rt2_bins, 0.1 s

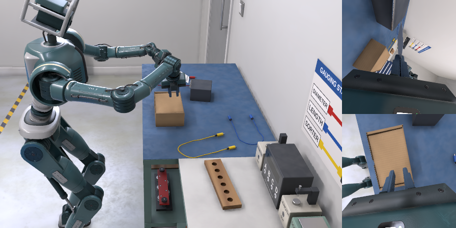R 564 -54 148, 10 40 -91, 99 -2 10, 22. L 588 209 150, 51 -83 -25, 33 -8 94, 0. Base. Camera 369 -1657 1003, 10 85 -51, 99 -10 2

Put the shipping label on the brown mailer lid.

0 129 126 128 128 126 129 254 121 111 129 128 127 132 255 128 128 128
